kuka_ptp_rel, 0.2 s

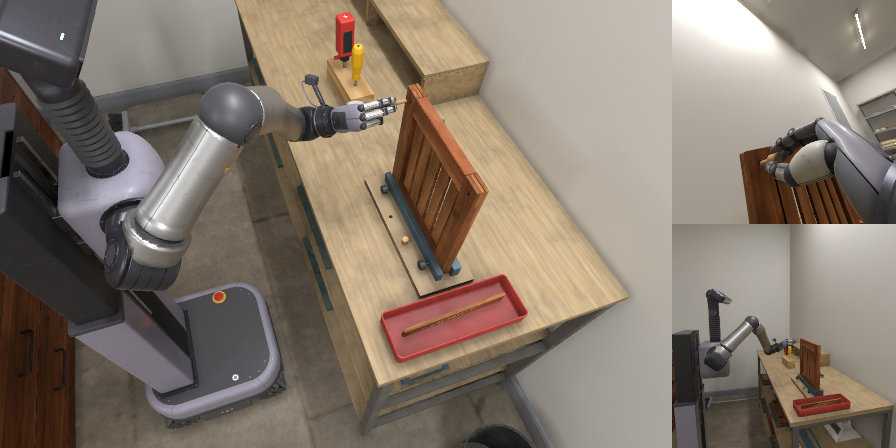R joints 138 -13 37 102 49 104 19, 570 13 295, 100 0 0, 1 -81 59, 8, tips 13 27 104, 21 48 106, 6 49 106, -9 36 47. Torso joints 700. Base. Camera 259 -578 877, 18 52 -84, 95 -32 1

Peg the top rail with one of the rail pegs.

GRIP(0.0)
